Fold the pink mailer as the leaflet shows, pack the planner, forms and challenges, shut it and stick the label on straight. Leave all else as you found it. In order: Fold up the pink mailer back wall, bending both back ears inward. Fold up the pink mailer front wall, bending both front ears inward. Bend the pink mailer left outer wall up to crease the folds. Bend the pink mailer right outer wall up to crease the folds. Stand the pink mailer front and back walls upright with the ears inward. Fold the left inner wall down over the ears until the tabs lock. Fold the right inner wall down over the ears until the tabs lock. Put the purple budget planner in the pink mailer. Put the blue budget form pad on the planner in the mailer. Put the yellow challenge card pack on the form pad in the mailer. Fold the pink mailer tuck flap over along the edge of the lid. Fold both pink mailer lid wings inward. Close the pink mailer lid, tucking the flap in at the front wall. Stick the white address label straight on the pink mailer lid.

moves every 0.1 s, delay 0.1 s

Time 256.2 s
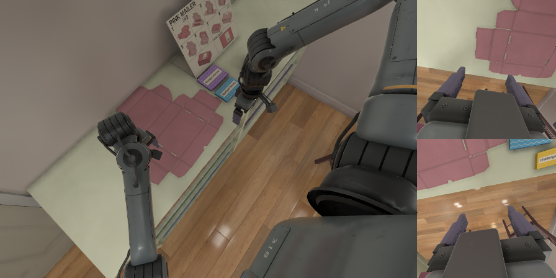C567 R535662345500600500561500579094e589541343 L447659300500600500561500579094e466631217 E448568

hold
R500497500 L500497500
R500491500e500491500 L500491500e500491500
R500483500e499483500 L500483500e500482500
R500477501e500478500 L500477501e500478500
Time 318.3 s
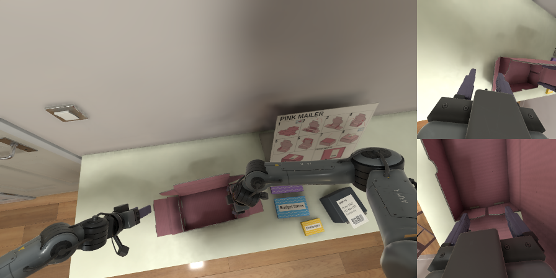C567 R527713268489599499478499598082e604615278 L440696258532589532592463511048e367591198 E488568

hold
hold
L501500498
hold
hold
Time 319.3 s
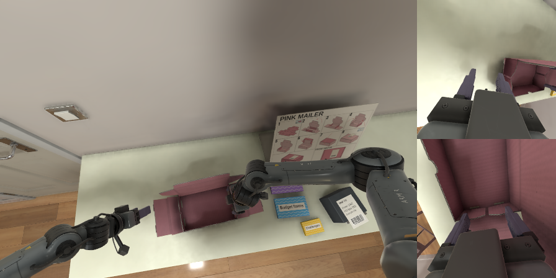C567 R527713268489599499478499598082e604615278 L437706258531590532593464511048e369596200 E488568

L531491507e506509516
L535485507
L536487508501500501500
L537494507503500501500
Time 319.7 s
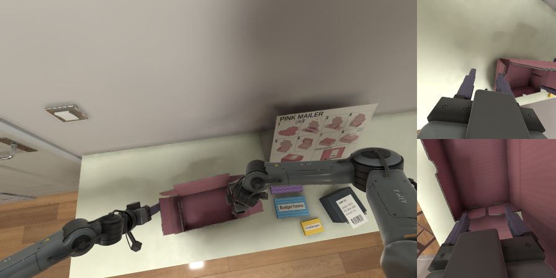C567 R527714268489599499478499598082e604615278 L451702262531589532593464510048e372601207 E488568

L535502506506500502500
L532508506508500504500e518526513
L528515506508499506500e521528513
L523520505508498507500e524530510
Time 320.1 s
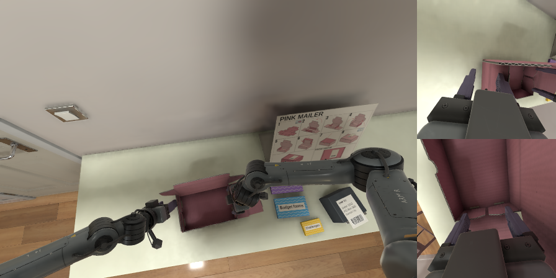C567 R527714268489599499478499598082e604615278 L464703265528588539594467508048e377609211 E488568

L516525502507497508500e525529509
L510528499506496510500
L503530498505494513500
L499530497505493514462
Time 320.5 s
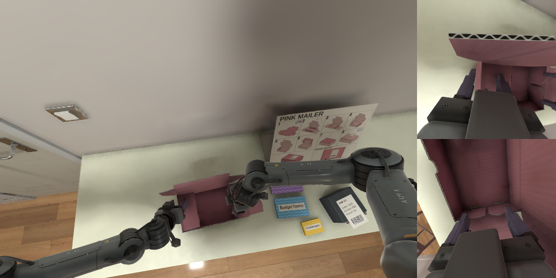C567 R527714268490599499478499598082e604615278 L472714266513585551597479510048e392625217 E488568

L497527496505493514500
L494522496503493514500
L493514496501492513500
L493507497499492512500
